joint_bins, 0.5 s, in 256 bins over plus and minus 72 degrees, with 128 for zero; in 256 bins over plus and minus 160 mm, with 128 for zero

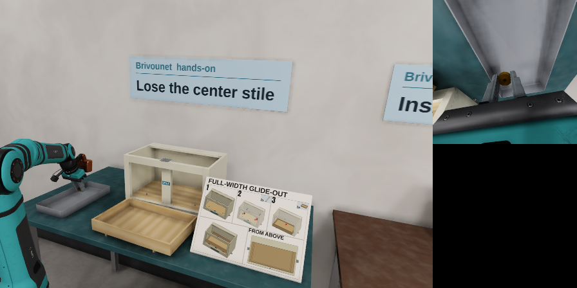R joints -21 -15 121 -13 57 37, 539 143 81, 34 -7 -94, 18 98 0, 24. Base. Camera -608 -729 687, 96 15 -26, 16 -99 4

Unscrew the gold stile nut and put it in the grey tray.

128 130 134 127 121 131 0 128 128 128
